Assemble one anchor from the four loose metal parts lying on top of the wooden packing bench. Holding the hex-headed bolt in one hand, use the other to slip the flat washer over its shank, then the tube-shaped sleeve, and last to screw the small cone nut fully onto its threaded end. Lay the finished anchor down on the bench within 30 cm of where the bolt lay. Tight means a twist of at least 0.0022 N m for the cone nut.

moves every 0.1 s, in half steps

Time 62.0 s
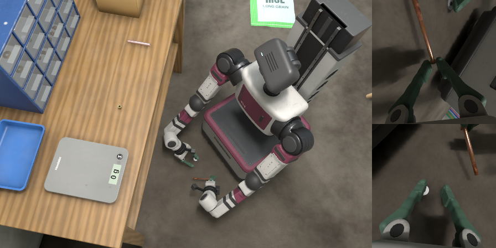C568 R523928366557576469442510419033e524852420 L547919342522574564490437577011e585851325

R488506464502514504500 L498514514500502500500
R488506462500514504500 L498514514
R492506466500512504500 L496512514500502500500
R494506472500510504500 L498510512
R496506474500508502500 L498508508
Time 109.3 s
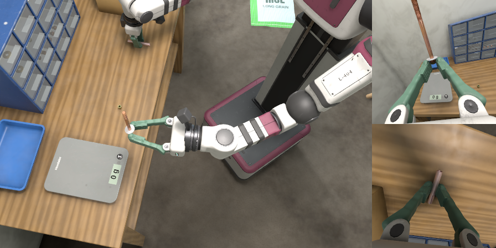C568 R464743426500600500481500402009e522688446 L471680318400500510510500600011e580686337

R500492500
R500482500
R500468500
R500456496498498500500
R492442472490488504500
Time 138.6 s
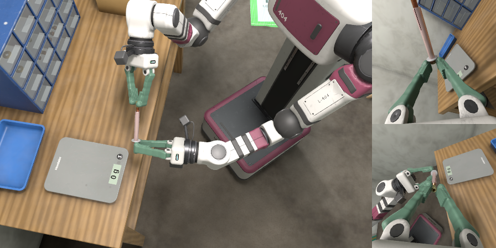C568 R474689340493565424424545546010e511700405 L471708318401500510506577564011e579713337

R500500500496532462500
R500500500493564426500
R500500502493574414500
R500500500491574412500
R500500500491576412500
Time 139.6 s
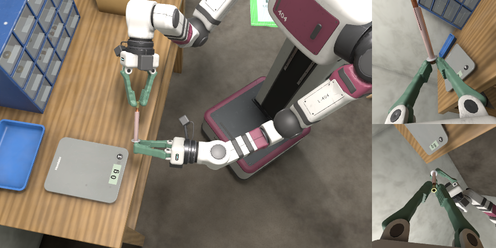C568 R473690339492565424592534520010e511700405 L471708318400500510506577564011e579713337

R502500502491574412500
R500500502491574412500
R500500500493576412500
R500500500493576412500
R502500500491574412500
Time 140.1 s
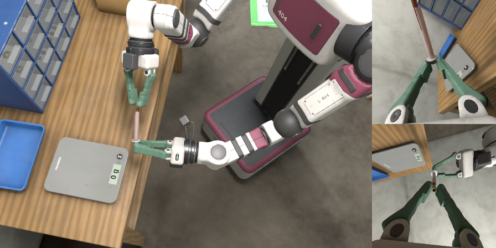C568 R474690339492565424575454453010e511700405 L471708318401500510506577564011e579713337

R500500500491574412500
R500498500491574412500
R500498500491576412500
R500500500493576412500
R502500500493574412500
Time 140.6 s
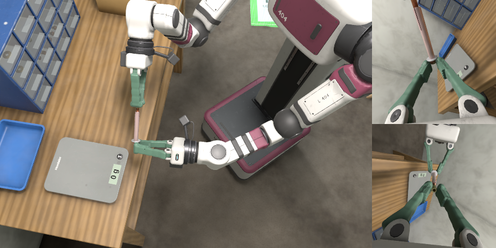C568 R474690339493565424475425438010e511700405 L471708318401500510506576564011e579713337

R500500500491574412500
R500500502491574414500
R500500502493564424500
R500500500493550440500
R500498500496532464500
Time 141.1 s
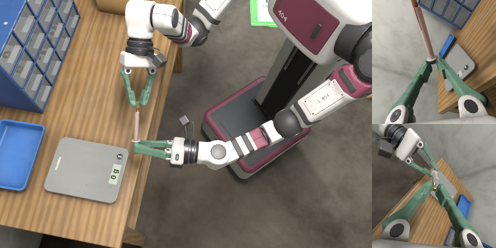C568 R473690339493564424409466479010e511700406 L471708318400500510506577564011e579713337

R502498500500516484510
hold
R500500500
hold
hold
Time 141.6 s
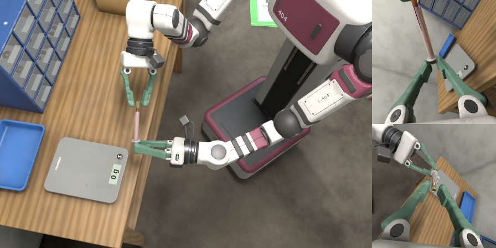C568 R473690339493565424406469483020e511700405 L471708318401500510506576564011e579713337

hold
R502500500500494506500
R502500500502468536500
R500498502507442568500
R500498502509430582500
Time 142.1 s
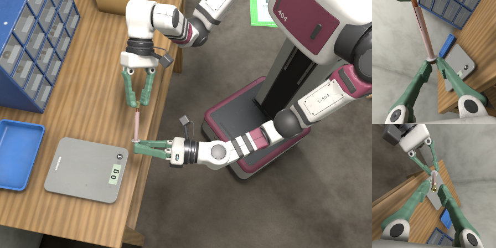C568 R474690340493565424432441456020e511700405 L471708318401500510506577564011e579713337

R500500500507426586500
R500500500507426586500
R500500500509428586500
R500498500509426588500
R502500500509426586500
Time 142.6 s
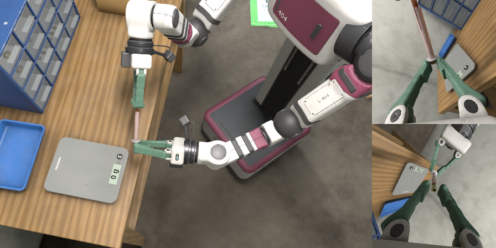C568 R474690339493565424534430437020e511700405 L471708318401500510506577564011e579713337

R500500500507426586500
R500500500507426586500
R500500500509428586500
R502500500509428586500
R502498500507426586500
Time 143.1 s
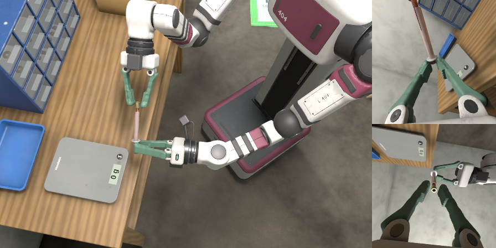C568 R474690339493565424599494486020e511700405 L471708318401500510506577564011e579713337

R500498500507426586500
R500500502509426588500
R500500500509428588500
R500500500507428586500
R502500500507426586500
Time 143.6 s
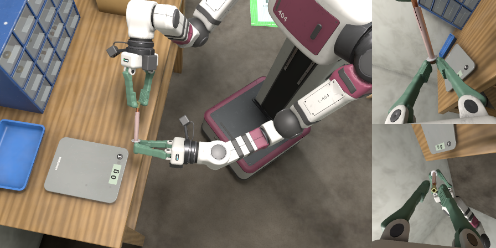C568 R474690339492564424557565549020e511700405 L471708318401500510506576564011e579713337

R502500500509426586500
R500500500509428586500
R500498500509426586500
R500498500509426586500
R500500500507426586500
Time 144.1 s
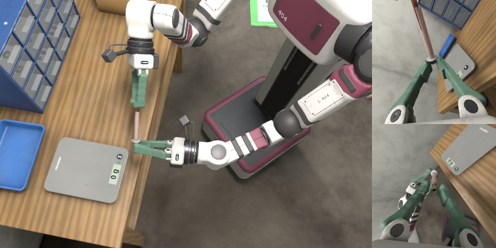C568 R474690339493565424454565560020e511700405 L471708318401500510506576564011e579713337

R500500500507432580488
R500500502505458550500
hold
hold
hold
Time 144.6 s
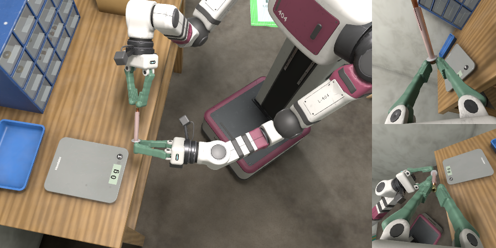C568 R474690339493565424423545546010e511700406 L471708318401500510506577564011e579713337

hold
hold
hold
R502500500496532462500
R502500500493564426500
R500500500493574414500
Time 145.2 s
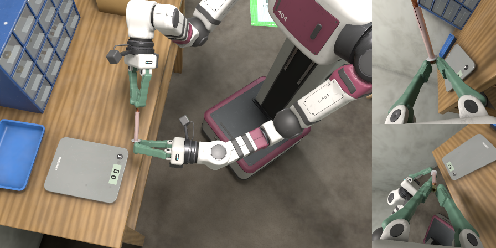C568 R474690339493564424452565559010e511700405 L471708318401500510507577564011e579713337

R500498500491574412500
R500500500491574412500
R500500500491574412500
R500500500493576412500
R500500500493576412500
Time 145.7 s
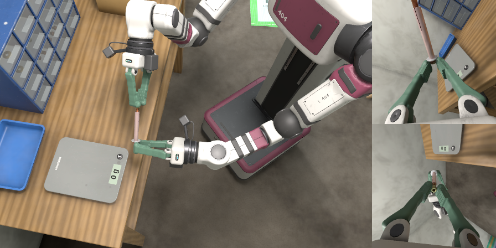C568 R473690339493565424557565550010e511700405 L471708318400500510507577564011e579713337

R502498500491574412500
R502500500491574412500
R500500500493576412500
R500500500493576410500
R500500500491574412500
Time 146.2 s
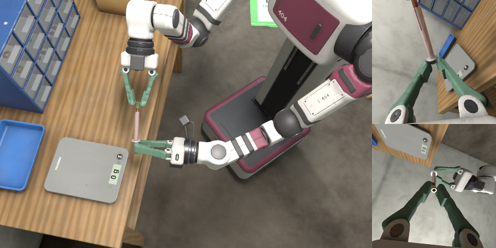C568 R474690339493565424598493484010e511700405 L471708318401500510506576564011e579713337

R500500500491574412500
R500500500491576412500
R500500500493576412500
R502500500493574412500
R500500500491574412500
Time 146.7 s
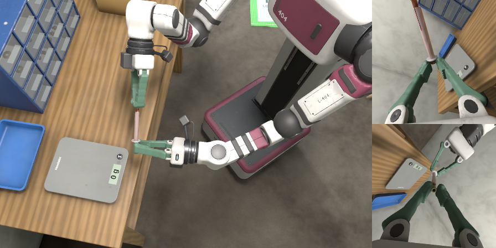C568 R474690339493565424530429436010e511700405 L471708318401500510506576564011e579713337

R500500500491574412500
R500500500491576412500
R500500500493576412500
R502500500493572414500
R500500500493564424500
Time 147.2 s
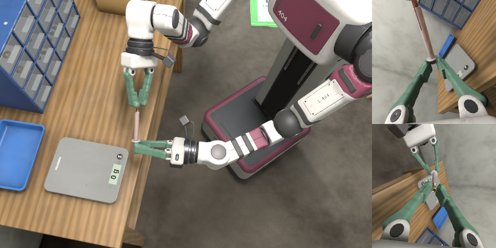C568 R474690339493565424428444459010e511700405 L471708318401500510506576564011e579713337

R500500500493552440500
R500500500496532464500
R502498500498514484510
hold
R500500500
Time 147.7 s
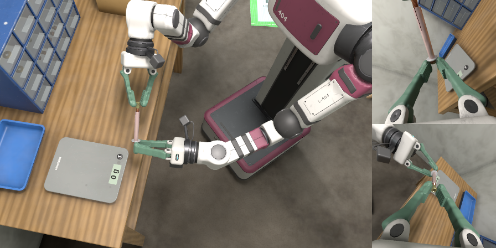C568 R474690339493564424406469483010e511700405 L471708318401500510506576564011e579713337

R500500500
R500500500500500500500
hold
R500498500500494506500
R500498500504468536500
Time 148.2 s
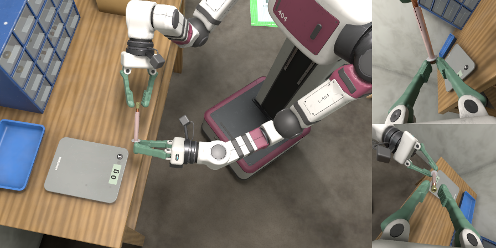C568 R474690339493564424407468481020e511700405 L471708318401500510506577564011e579713337

R500500500507442570500
R500500502507430584500
R502500502509426586500
R502500500509426586500
R500500500507426586500
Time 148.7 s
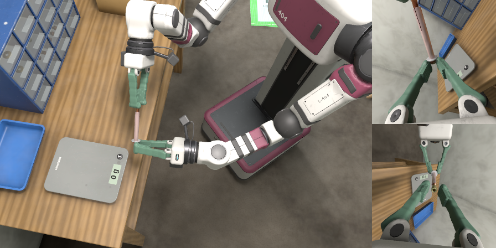C568 R474690339493565424480425437020e511700405 L471708318401500510506577564011e579713337

R500500500507426586500
R500500500509428586500
R500498500509428586500
R502498500507426586500
R500500500507426586500
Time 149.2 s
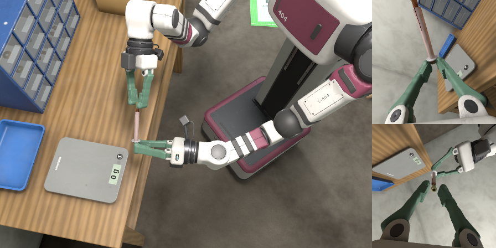C568 R474690339493565424578455455020e511700405 L471708318401500510506576564011e579713337

R500500500507428586500
R500500500507428588500
R500500500509426588500
R502500500509426586500
R502500500507428586500
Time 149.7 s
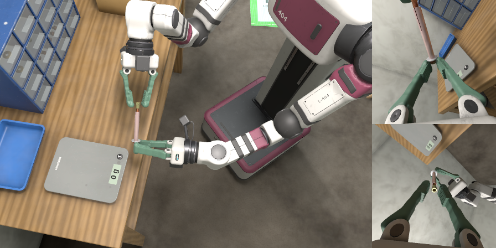C568 R474690339493565424591535521020e511700405 L471708318401500510506577564011e579713337

R500500502507428586500
R500498502509426586500
R500498500509426586500
R500500500507428586500
R500500500507428586500
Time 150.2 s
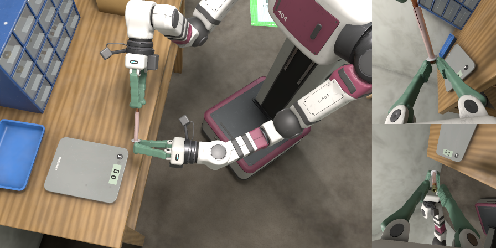C568 R473690339493565424507576564020e511700405 L471708318401500510506577564011e579713337

R502500500507426586500
R502500500507426586500
R500500500507432582488
R500500500505458550500
R500498500502486516500
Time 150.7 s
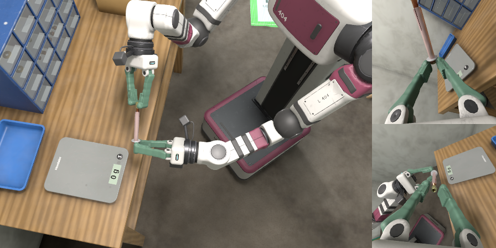C568 R474690339493564424424546546020e511700405 L471708318401500510506577564011e579713337

hold
hold
hold
hold
hold
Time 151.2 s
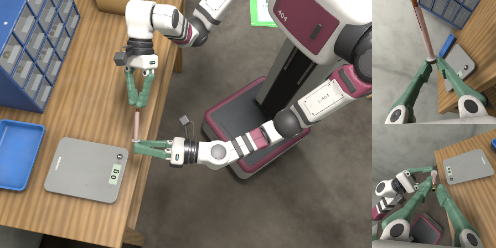C568 R474690339493565424423545546010e511700405 L471708318401500510506576564011e579713337

R502500500500500500497
hold
hold
R500500500
hold
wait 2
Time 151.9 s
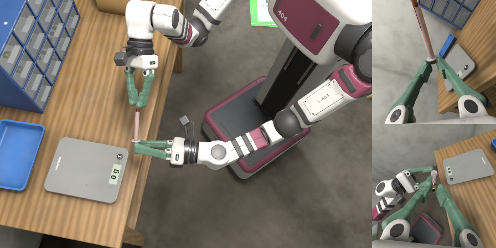C568 R474690339493565424423545546010e511700405 L471708318401500510507577564011e579713337

R500500500496532462500
R500500500493564426500
R500500502493574414500
R502500500493574412500
R502500500493576412500
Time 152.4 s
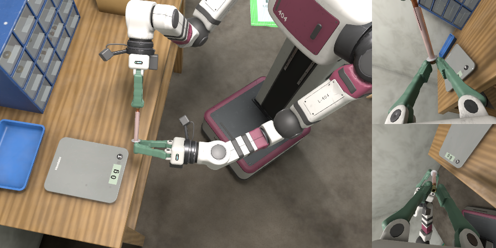C568 R474690339493565424505576564010e511700405 L471708318401500510507576564011e579713337

R500500500493576412500
R500500500491574412500
R500500500491574412500
R500500500493574412500
R500500500493574412500
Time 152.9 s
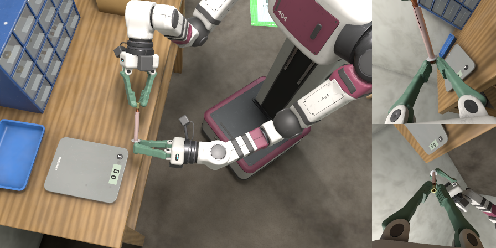C568 R473690339493565424592534521010e511700405 L471708318400500510506576564011e579713337

R500500500493576412500
R500500500493576412500
R502498500491574412500
R500498500491574412500
R500500500493574410500
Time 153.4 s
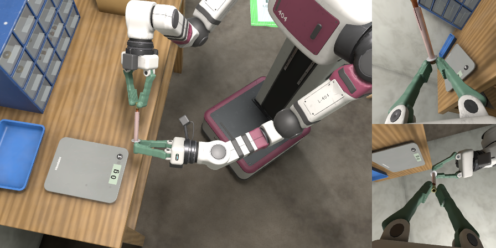C568 R474690339493564424576453454010e511700406 L471708318400500510506576564011e579713337

R500500500493576410500
R500500500493576412500
R500500500493574412500
R500500500491574412500
R500500500491576412500
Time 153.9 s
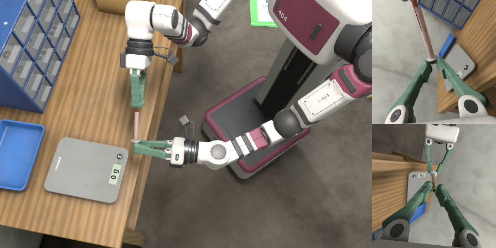C568 R473690339493564423475425439010e511700406 L471708318400500510507577564011e579713337

R500500500493576412500
R500500500493572414500
R502500500493562426500
R502500500495550440500
R500500500498532462500
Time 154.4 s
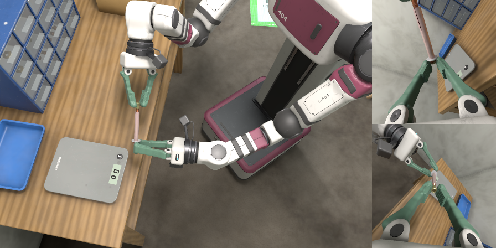C568 R474690339493564424409465479010e511700405 L471708318401500510507577564011e579713337

R500500500498514484510
R500500502500506494500
hold
hold
hold
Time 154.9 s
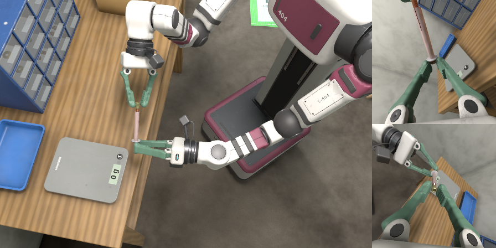C568 R473690339493565424406470483016e511700405 L471708318401500510506577564011e579713337

hold
R502500500500494508500
R502498500502468538500
R500498500507440570500
R500500500507428584500
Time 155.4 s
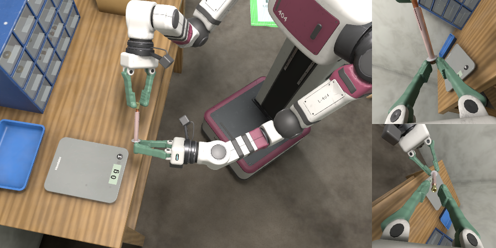C568 R474690339493564424433441456020e511700405 L471708318401500510506577564011e579713337

R500500500507428586500
R500500500507428586500
R500500500509426586500
R500500500509428586500
R500498500507428586500
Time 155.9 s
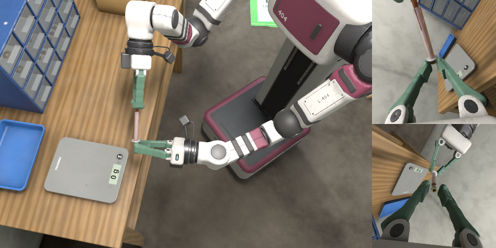C568 R473690339493564424533429438020e511700405 L471708318401500510506577564011e579713337

R502498500507426586500
R502500500509426586500
R500500500509428586500
R500500500507428588500
R500500500507426586500
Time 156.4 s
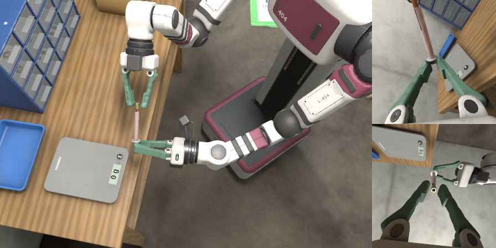C568 R474690339493564424599494486020e511700405 L471708318401500510506576564011e579713337

R500500500509426586500
R500500502507428586500
R502500500507428586500
R502498500507426588500
R500498500507426586500
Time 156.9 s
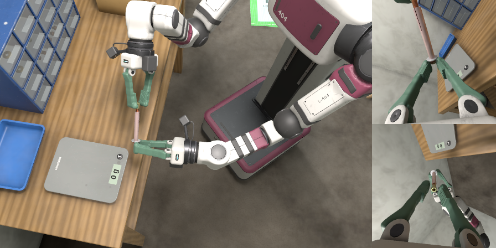C568 R474690339493564424557565550020e511700405 L471708318401500510506577564011e579713337

R500500500509428586500
R500500500509428588500
R500500500507426586500
R500500502507426586500
R500500502507426586500
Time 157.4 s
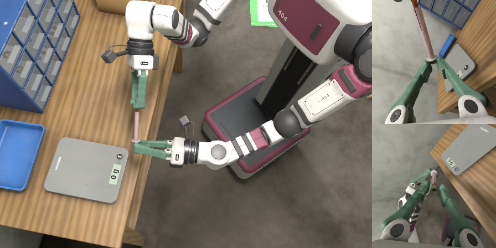C568 R473690339493565424454566560020e511700405 L471708318401500510506576564011e579713337

R502500500507432580488
R502498500505458550500
hold
R500500500500498502500
hold
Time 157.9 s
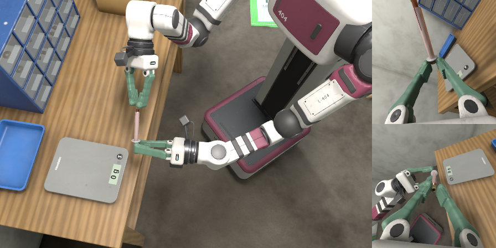C568 R474690339493564424423545545011e511700405 L471708318400500510506576564011e579713337

hold
hold
hold
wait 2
R500500500498532462500
R500500500493564424500
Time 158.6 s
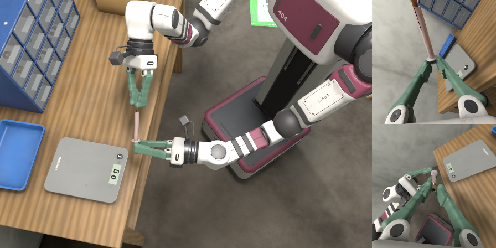C568 R474690339493565424443560556010e511700405 L471708318400500510507576564011e579713337

R500500500493574414500
R500500500493576414500
R500500500493576412500
R502500500493574412500
R500500500493574412500
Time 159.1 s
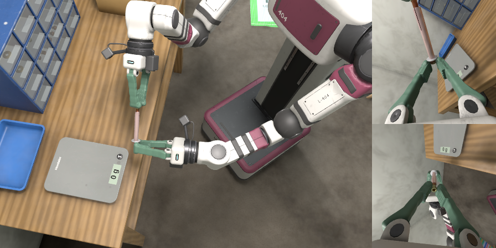C568 R474690339493565424548569555010e511700405 L471708318401500510507577564011e579713337

R500500500491576412500
R500500500493576412500
R502500500493574412500
R500500500493574412500
R500500500491574412500
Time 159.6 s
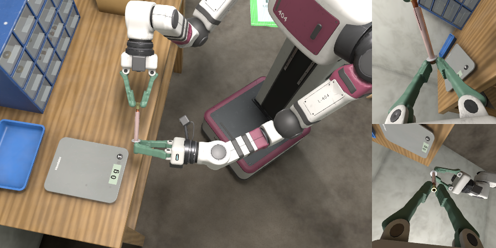C568 R474690339494565424600501493010e511700405 L471708318400500510507577564011e579713337

R500500500491576412500
R500500500493576410500
R500500500493574412500
R500500500493574412500
R502500500493574412500
